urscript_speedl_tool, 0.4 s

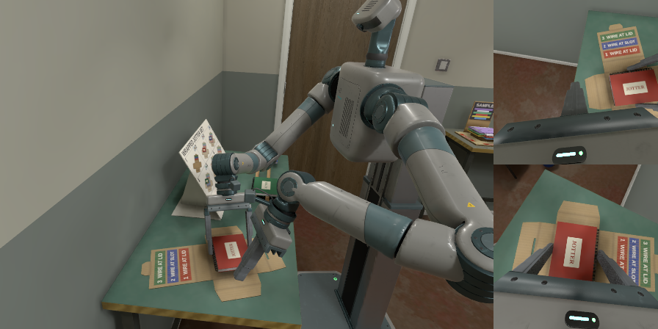R -20 628 747, 11 89 -44, -97 1 -23, 112. L 12 547 556, -44 89 -10, -23 0 97, 0. Base. Camera 670, 2 42 91, 100 -5 0

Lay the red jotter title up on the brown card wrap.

speedl(in_tool([-0.019, 0.000, 0.033, 0.04, -0.01, -0.03]), a=5) # right
rq_move(52) # right
speedl(in_tool([0.000, 0.000, 0.000, 0.00, 0.00, 0.00]), a=5) # left
rq_move(255) # left
set_base([0.000, 0.000, 0.000])
